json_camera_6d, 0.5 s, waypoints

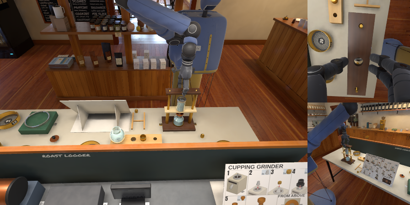R 187 -83 1068, -1 76 65, -3 -65 76, 51, tips 0 -37 176, 15 36 177, -15 36 177. Base. Camera 1763, 1 -76 -65
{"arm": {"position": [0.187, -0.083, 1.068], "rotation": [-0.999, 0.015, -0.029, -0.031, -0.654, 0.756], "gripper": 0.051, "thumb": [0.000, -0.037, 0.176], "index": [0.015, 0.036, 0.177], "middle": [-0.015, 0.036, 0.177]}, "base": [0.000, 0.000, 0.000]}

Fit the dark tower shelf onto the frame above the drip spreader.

{"arm": {"position": [0.186, -0.080, 1.071], "rotation": [-0.999, 0.015, -0.028, -0.031, -0.654, 0.756], "gripper": 0.036, "thumb": [0.000, -0.023, 0.173], "index": [0.015, 0.023, 0.175], "middle": [-0.015, 0.023, 0.175]}, "base": [0.000, 0.000, 0.000]}
